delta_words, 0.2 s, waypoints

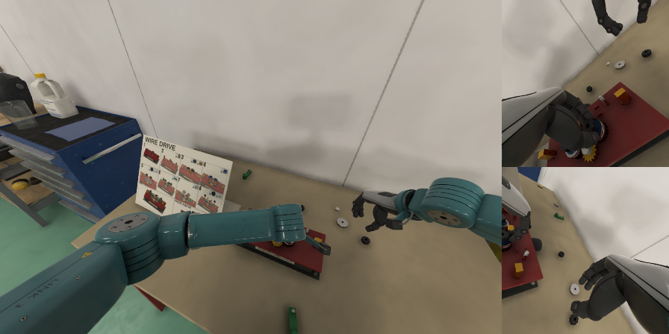R 329 439 316, 0 100 0, -11 0 99, 32, tips 15 23 124, 24 71 125, 6 70 125. L 120 500 310, 0 100 0, -32 0 -95, 23, tips 15 -27 124, 24 -65 126, 6 -65 125. Base. Camera 601, 0 61 79, 100 0 0

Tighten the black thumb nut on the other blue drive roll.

R right 0 open 1t500500500i500500500m500500500 L right 0 cw 5 close 4t500501500i500503500m500505500
